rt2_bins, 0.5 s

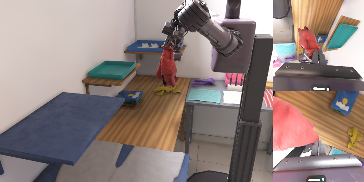R 392 -185 1135, 16 3 -99, 46 -89 5, 2. L 389 54 1354, 42 -38 -82, 91 18 38, 3. Base. Camera 161 1365 1624, 28 -88 -39, -96 -29 -3

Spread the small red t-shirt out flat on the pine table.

0 128 149 98 164 146 93 255 128 128 128 128 128 128 255 128 128 128
